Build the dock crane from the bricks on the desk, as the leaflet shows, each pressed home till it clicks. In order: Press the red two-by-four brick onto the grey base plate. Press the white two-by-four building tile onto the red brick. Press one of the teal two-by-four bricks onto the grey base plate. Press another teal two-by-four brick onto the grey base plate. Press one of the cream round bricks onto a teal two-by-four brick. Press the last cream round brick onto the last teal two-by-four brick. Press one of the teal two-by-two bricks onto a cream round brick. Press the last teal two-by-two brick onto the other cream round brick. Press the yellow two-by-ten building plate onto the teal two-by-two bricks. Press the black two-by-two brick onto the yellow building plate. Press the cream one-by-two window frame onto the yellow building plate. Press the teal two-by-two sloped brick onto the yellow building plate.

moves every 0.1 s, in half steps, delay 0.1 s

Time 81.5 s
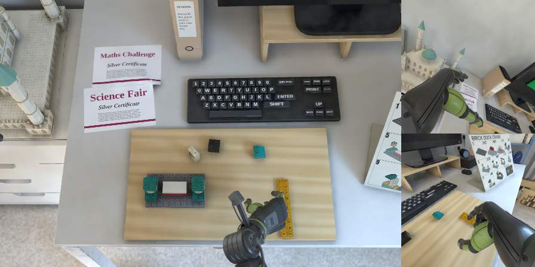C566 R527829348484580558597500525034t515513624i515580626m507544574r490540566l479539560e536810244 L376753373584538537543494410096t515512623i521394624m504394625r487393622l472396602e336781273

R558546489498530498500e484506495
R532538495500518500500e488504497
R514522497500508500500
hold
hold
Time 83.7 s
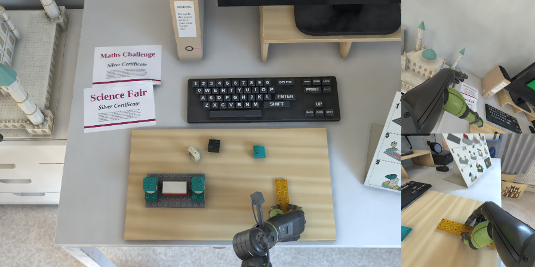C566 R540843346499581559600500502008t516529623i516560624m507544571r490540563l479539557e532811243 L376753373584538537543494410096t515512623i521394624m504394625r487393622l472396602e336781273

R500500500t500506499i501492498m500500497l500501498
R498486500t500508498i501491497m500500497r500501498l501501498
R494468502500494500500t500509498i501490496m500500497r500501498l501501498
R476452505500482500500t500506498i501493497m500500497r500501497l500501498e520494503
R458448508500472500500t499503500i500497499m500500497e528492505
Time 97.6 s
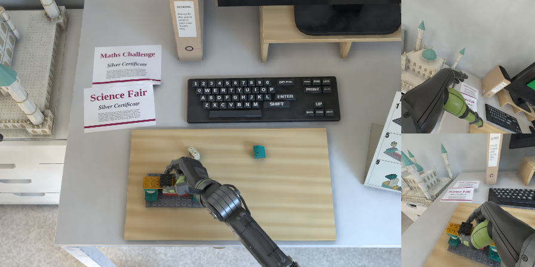C566 R464824361431573502503500600015t516525624i515566625m506545563r490542556l478541551e546803278 L376753373584538537543494410096t515512623i521394624m504394625r487393622l472396602e336781273

hold
R502498500
R502504500
R502506498502498500500
hold
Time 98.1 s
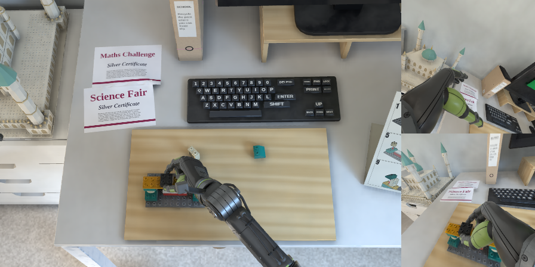C566 R465824361432573501503500600016t515525624i515566625m506545563r490542556l478541551e546803278 L376753373584538537543494410096t515512623i521394624m504394625r487393622l472396602e336781273

hold
R504508498t501518495i503483495r500501500
R504514498t501527491i504475491
R506518498t501529491i504473490
R506524498
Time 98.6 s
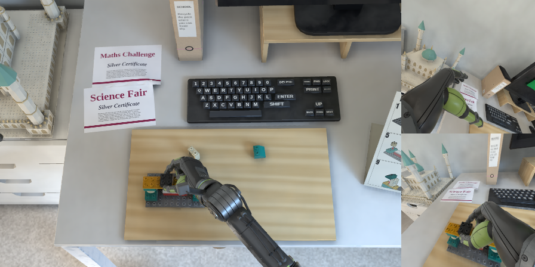C566 R465825361431573502502499600015t517525624i515566625m506545563r490543556l478541551e546803278 L376753373584538537543494410096t515512623i521394624m504394625r487393622l472396602e336781273

R506526498
R508528498
R508528498
R506528498496502496500
hold
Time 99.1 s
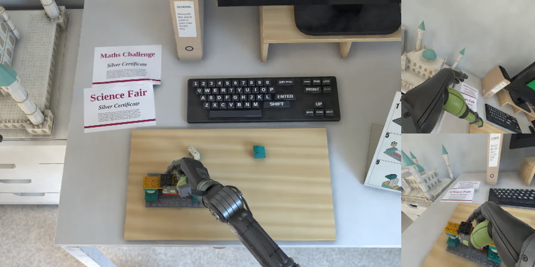C566 R465826361430572502501498600015t519525624i515565625m506545563r490543556l478541551e546803278 L376753373584538538543494410096t515512623i521394624m504394625r487393622l472396602e336781273

hold
R504514498t499522494i503480493
R502506498t499508498i501493498
R500502498t500499500i500501500
R500498498t500497500i500503500
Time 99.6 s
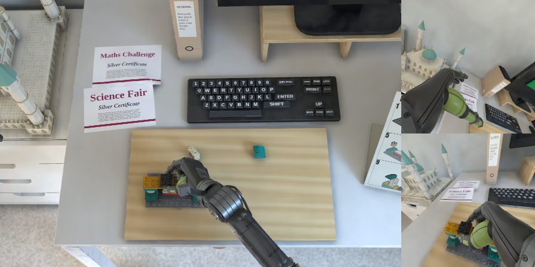C566 R465826361431573502502499600015t519525624i515565625m506545563r490543556l478541551e546803278 L376753373584538537543494410096t515512623i521394624m504394625r487393622l472396602e336781273

R500496498t500495500i500504500
R500490498t498488500i500514500m500499505r500499502l500499502
R500474498t497490500i500512500m500498507r500498506l500498506
R502460500500498500500t497495500m500498507r500498506
R511456516500486498500m500500506r500499503l500500502
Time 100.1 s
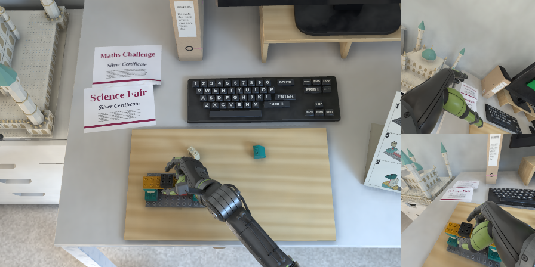C566 R465824361432573502502500600032t517514624i515579625m506543567r490541559l478540554e546803278 L376753373584538537543494410096t515512623i521394624m504394625r487393622l472396602e336781273

R521464531500472496500m500501504r500500502l500500502
R528480543502464494500m500501503r500500502
R530496545502462494500
R530506547502462496500r500500502l501500501
R528512545502462496500r500500502l501500501
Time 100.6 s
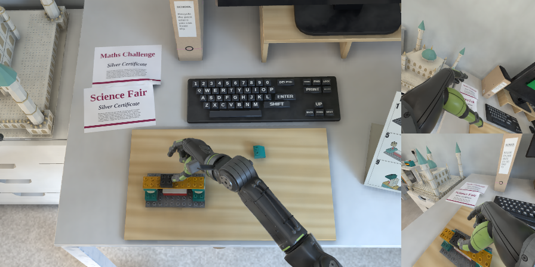C566 R470817369437576486478500598034t515513624i515581625m506543574r490541564l478539558e552793293 L376753373584538537543494410096t515512623i521394624m504394625r487393622l472396602e336781273

R526518545504462496500
R526522545504462494500
R526530545506460494500
R524536543506462496500
R520538533504472498500
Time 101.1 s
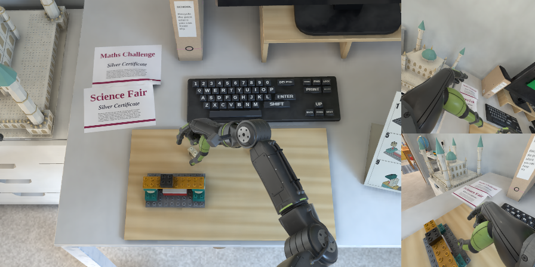C566 R478824381449579466445500584034t515513624i515581625m506543574r490541566l479539559e544786308 L376753373584538537543494410096t515512623i521394624m504394625r487393622l472396602e336781273

R513536519504482498500
R508524508
R504508500502498498500
hold
hold
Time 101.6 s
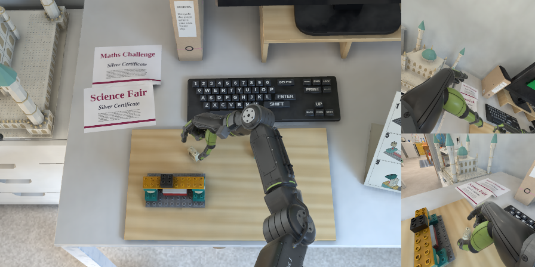C566 R481831386456581461433500574034t515513624i515581625m506543574r490541566l479539559e534782316 L376753373584538537543494410096t515512623i521394624m504394625r487393622l472396602e336781273

R504508500t499505500i500495500
R506520500
R504528500t500505500i500495500
R504532498t500504500i500496500
R502526498t500504500i500496500
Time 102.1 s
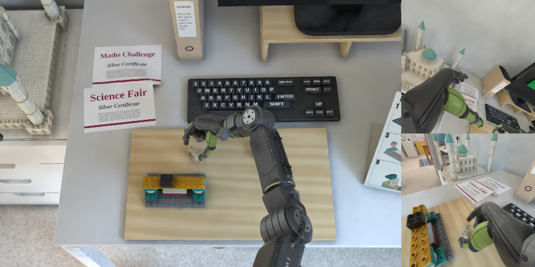C566 R481835386456581461433500574027t515517624i515576625m506543574r490541566l479539559e532783317 L376753373584538537543494410096t515512623i521394624m504394625r487393622l472396602e336781273

R502518498t500504500i500496500
R502508498t500504500i500496500
Rt500504500i500496500
Rt500504500i500496500
Rt500505500i500496500
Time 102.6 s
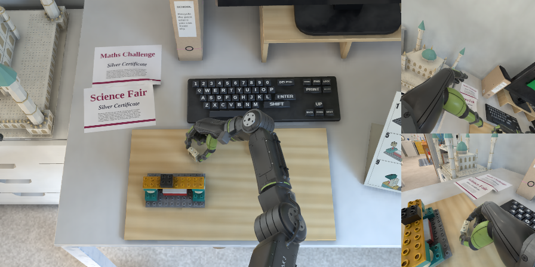C566 R481840386456581461433500575018t515523625i515570625m506543574r490541566l479539559e530783317 L376753373584538537543494410096t515512623i521394624m504394625r487393622l472396602e336781273

Rt500501500i500499500
Rt501506499i501495499m500500499r500500499
Rt501511497i502489497m500500497r500500497l500500497
Rt501514496i502486496
R502494498m500500497r500500497
R502478496500504500500t501514497i501486497m500500497r500500497l501501498
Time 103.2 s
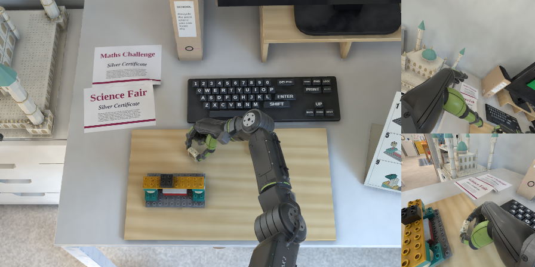C566 R481840386456581461433500574014t515526624i516568625m507543571r490540563l479539557e530783317 L376753373584538537543494410096t515512623i521394624m504394625r487393622l472396602e336781273

R502462492500508500500m500500497l501501498
R503452480500516500500m500500497r500500497l500501498
R502448466500524500500e576514448
R502448456498530500500t501514496i502486496m500500497r500501497l500500498
R500450452498534502500
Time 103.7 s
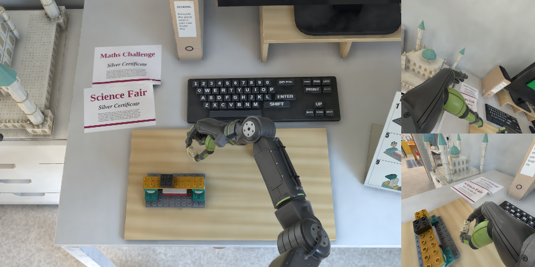C566 R481829382452582468445500583014t515526624i515568625m507544567r490541559l479541554e542786309 L376753373584538537543494410096t515512623i521394624m504394625r487393622l472396602e336781273

R498454452500536502500m500500497r499501498l500501498
R498458450500538502500
R496462450498538502500
R496466450498538500500m500501499r500501499l500500499
R498474452498536500500
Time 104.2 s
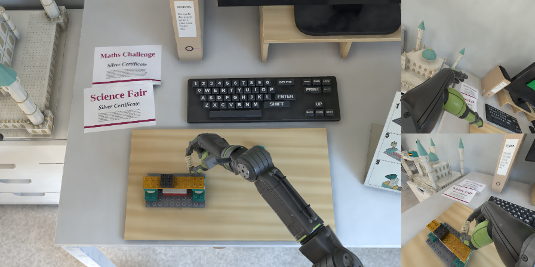C566 R480818369443581486476500597014t515526624i515567625m507544563r490542557l478542552e558787293 L376753373584538537543494410096t515512623i521394624m504394625r487393622l472396602e336781273

R498484452500536500500
R498498460500530502500
R499516474500522502500
R499522486500512500500
hold
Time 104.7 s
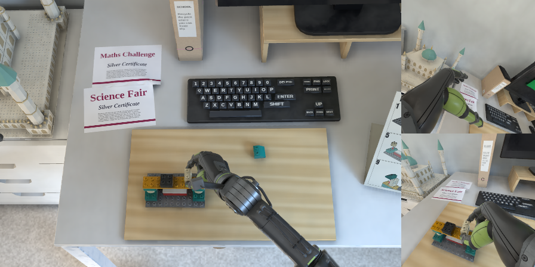C566 R479818360441581502502500600015t515526624i515567625m507545563r490542556l478542551e560792282 L376753373584538537543494410096t515512623i521394624m504394625r487393622l472396602e336781273

hold
hold
R502500498
R502506500
R500510500500502502500
R500510500
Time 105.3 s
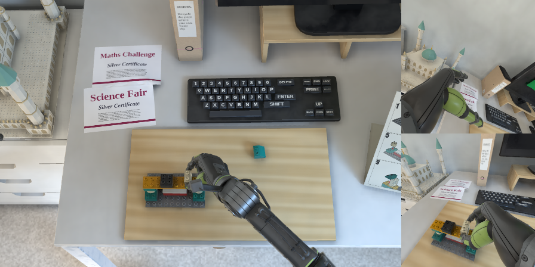C566 R479819360441581502503500600015t515526624i515567625m507545563r490542556l478542551e559793281 L376753373584538537543494410096t515512623i521394624m504394625r487393622l472396602e336781273

R502508498
R502508498
R502506498
hold
R502504498
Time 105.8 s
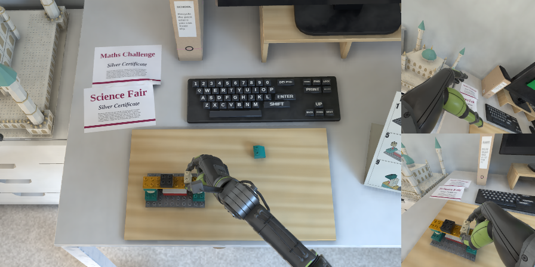C566 R479821361441580503504499600015t516526624i515567625m507545563r490542556l478542551e559794280 L376753373584538537543494410096t515512623i521394624m504394625r487393622l472396602e336781273

hold
hold
R502510498t501521494i503481494r500501500
R504516498t501522493i503479493
R504518498
R504520498t501523493
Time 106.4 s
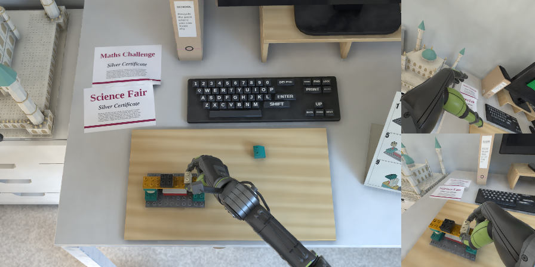C566 R479822361440580503503499600015t516526624i516566625m507545563r490543556l478542551e559794279 L376753373584538537543494410096t515512623i521394624m504394625r487393622l472396602e336781273

Rt500523493
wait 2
R502514498t499512497i501489497
R502508498t500501500i500500501
R500506498t500498500i500502500
R500502500t500496500i500503500
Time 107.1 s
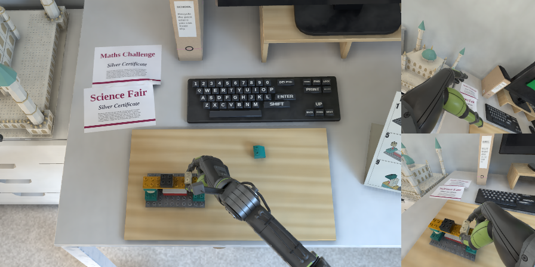C566 R479823360440580503503499600016t517525624i515567625m507545563r490543556l478542551e559794279 L376753373584538537543494410096t515512623i521394624m504394625r487393622l472396602e336781273

R500496498t499490500i500510500m500499503r500499502l500499501
R500490498t499488500i500512500m500499506r500500504l501497503
R500478498t499492500i500508500m500500506r500499504l501498505
R504462500m500500506r500499503
R518450507m500500505r500497504l500500502
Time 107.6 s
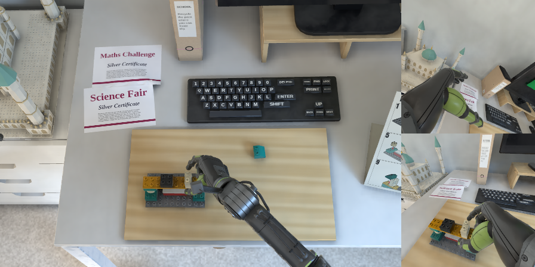C566 R478822361441581502504500600033t515513624i515580625m507544568r490542560l479539554e559794280 L376753373584538537543494410096t515512623i521394624m504394625r487393622l472396602e336781273

R537448518500498502500t500501500m500500504r500498504l500500502
R560470533500494504500t500501500
R580496544500494506500r500500502l501500502
R588514548500494506500r500500502
R586524548500494506500l500500502
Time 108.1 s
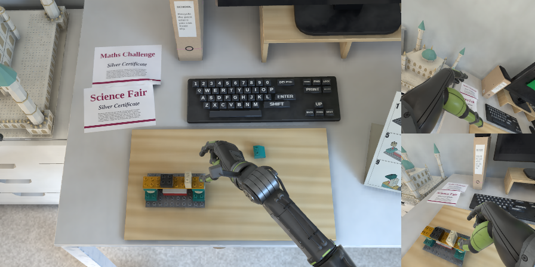C566 R490813367439579501501500600033t515513624i515580625m507544574r490540565l479539558e566785282 L376753373584538537543494410096t515512623i521394624m504394625r487393622l472396602e336781273

R582532546500496506500
R580536544500496506500l500500501
R578542542500494506500
R574546541500494504500
R568552539500496504500
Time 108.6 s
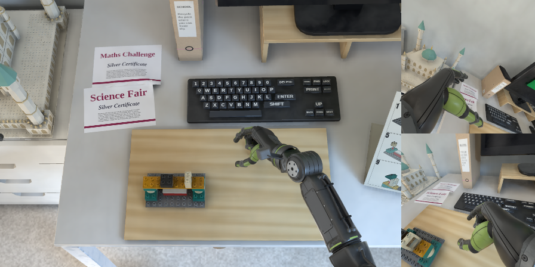C566 R513822380435576497496500600033t515513624i515580625m507544574r490540566l479539560e568782285 L376753373584538537543494410096t515512623i521394624m504394625r487393622l472396602e336781273

R558552533
R539546522502498502500
R523536511
R508520502
hold
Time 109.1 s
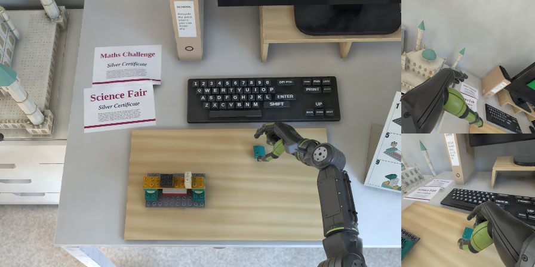C566 R526835387433574495493500600033t515513624i515580625m507544574r490540566l479539560e560786292 L376753373584539537543494410096t515512623i521394624m504394625r487393622l472396602e336781273

R502500498
hold
Rt500505500i500495500
R500506498
R500514498t500505500i500495500
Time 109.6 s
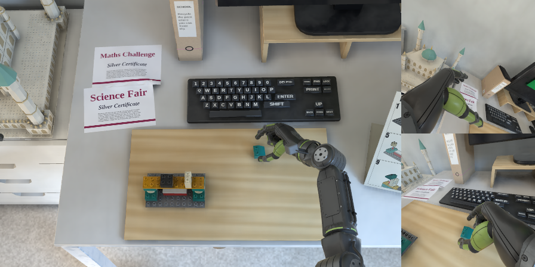C566 R526837387433574496493500600030t515516624i515577625m507544574r490540566l479539560e560786292 L376753373584538537543494410096t515512623i521394624m504394625r487393622l472396602e336781273

R500522498t500504500i500495500
R500524498t500504500i500495500
R500520498t500504500i500495500
R500514498t500504500i500495500
Rt500504500i500495500
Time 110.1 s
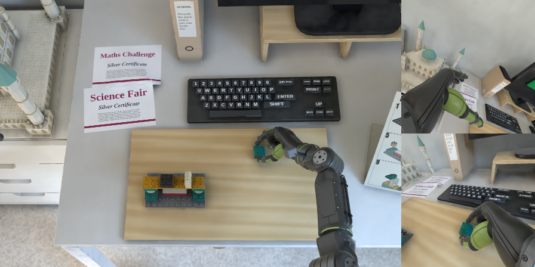C566 R526842387433574496493500600020t516522624i515570625m507544574r490540566l479539560e557788293 L376753373584538537543494410096t515512623i521394624m504394625r487393622l472396602e336781273

R500500498t499504500i499495500
Rt500501500i500498500
Rt500507498i501493498m500500499r500501498l500500499
Rt501512497i502488496m500500497r500500497l501500497
Rt501514497i502486496r500500497
Rt501515497i502486496m500500497r500500497l501501497
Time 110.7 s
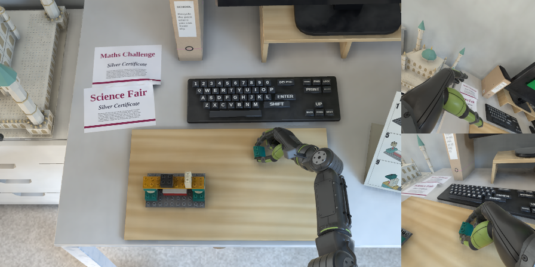C566 R526843387433574496493500600016t515524624i515566625m507544572r490540564l479539558e556789293 L376753373584538537543494410096t515512623i521394624m504394625r487393622l472396602e336781273

Rm500500497r500500497
R500496498m500500497r500500497l500500498
R498482496m500500497r500500497l500500498
R494464492
R479450481500502500500m500500497r500501497l500501498
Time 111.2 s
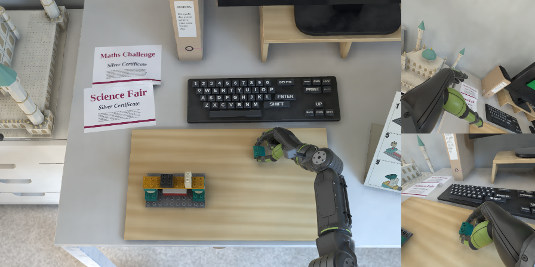C566 R526842387433574496493500600015t515525624i515566625m507544568r490540560l479539554e557788292 L376753373584538537543494410096t515512623i521394624m504394625r487393622l472396602e336781273

R460446468
R442446457500504500500m500500497l500501498e544480462
R434448451500506500500m500501498r499501499
R429454447
R427458447498504502500
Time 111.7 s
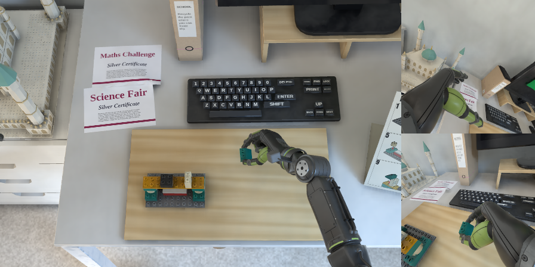C566 R514828379434575498497500600015t515525624i515566625m507544563r490541557l478541552e567784283 L376753373584538537543494410096t515512623i521394624m504394625r487393622l472396602e336781273

R425462445498506502500r500501499l500501499
R425468445500506500500
R429478447500506500500
R434488453
R452502466500504502500
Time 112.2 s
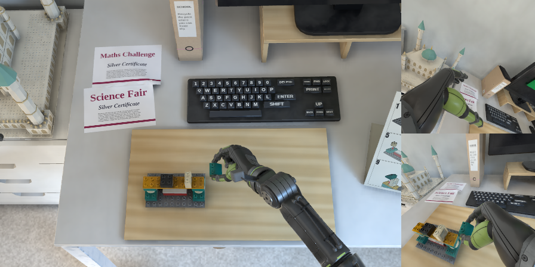C566 R494820365433575501501500600016t515525624i515566625m507545563r490542556l478542551e569784277 L376753373584538537543494410096t515512623i521394624m504394625r487393622l472396602e336781273

R471514477
R487512489
hold
hold
hold
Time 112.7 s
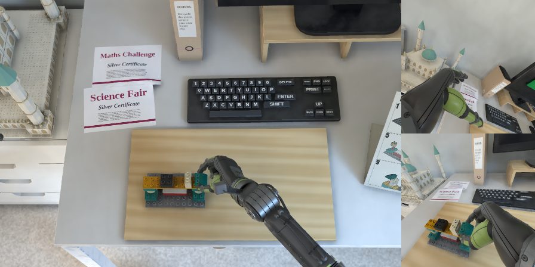C566 R486822360433574502503500600016t515525624i515566625m507545563r490542556l478542551e566789275 L376753373584538537543494410096t515512623i521394624m504394625r487393622l472396602e336781273

R498500498
R494500500
R492500500
R492502500
R494506498
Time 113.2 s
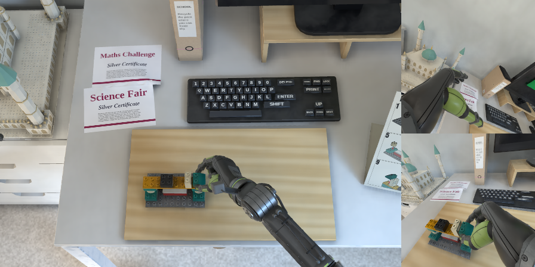C566 R485822360433574502503500600016t515525624i515566625m507545563r490542556l478542551e565790276 L376753373584538537543494410096t515512623i521394624m504394625r487393622l472396602e336781273

R498506498
R500506498
R500506498
R502508498
R502508498
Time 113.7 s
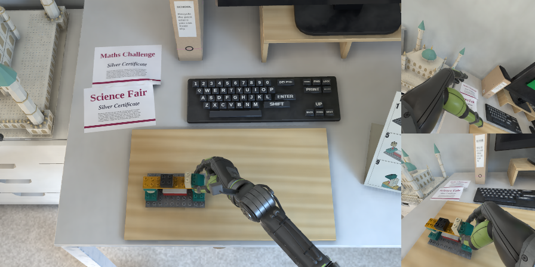C566 R484824361433574502503500600016t515525624i515566625m507545563r490542556l478542551e564791276 L376753373584538537543494410096t515512623i521394624m504394625r487393622l472396602e336781273

R502506498
hold
hold
R504512498t501517495i502484495r500501500l500500501
R506520498t502526491i504475491
R506524498498500498500t501528490i504474490
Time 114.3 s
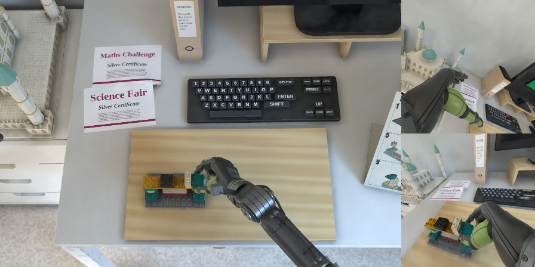C566 R484825361432574502503499600015t517525624i516566625m507545563r490542556l478542551e564791275 L376753373584538537543494410096t515512623i521394624m504394625r487393622l472396602e336781273

R506526498l501500500
Ri502474490
R506524496
hold
hold
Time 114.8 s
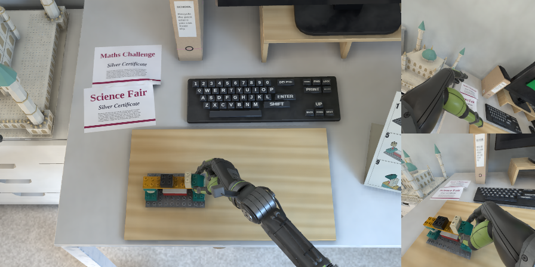C566 R484826361432573503502498600015t519525624i515565625m507545563r490543556l478542551e564791275 L376753373584538537543494410096t515512623i521394624m504394625r487393622l472396602e336781273

R504516498t499521494i504480493
R502508498t499507499i501493499
R502504498t500499500i500501500
R500500498t500497500i499503500
R500496498t500495500i499504500
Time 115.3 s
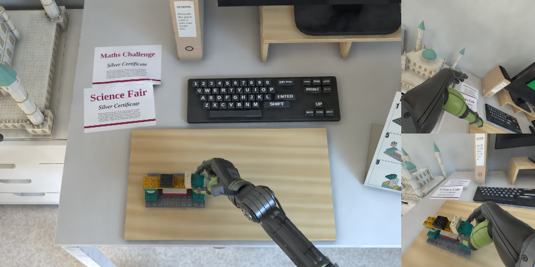C566 R484827361433574502502500600017t519524624i515567625m507545563r490543556l478542551e564791275 L376753373584538537543494410096t515512623i521394624m504394625r487393622l472396602e336781273

R500490498t498483500i500518500m500499505r500498503l501498502
R500476498t497480500i500522500m500498507r500497504l500499503
R506464496500502500500t497486500i500516500m499499507r500498506l500498506
R528452491500508500500m499500506
R553446483500516500500l500500503
